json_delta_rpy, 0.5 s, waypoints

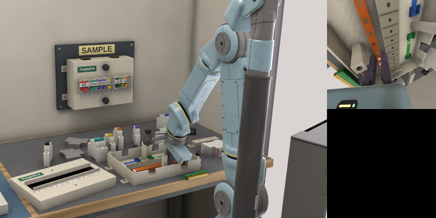R 398 -97 33, 36 -10 -93, 89 -25 37, 11. Base. Camera -511 980 621, 63 -72 -28, -75 -66 4

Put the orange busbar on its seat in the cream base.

{"arm": {"position": {"x": 1.9, "y": -0.7, "z": -5.2}, "grip": 0.11}, "base": {"forward": 0.0, "left": 0.1, "turn_left": 0.0}}
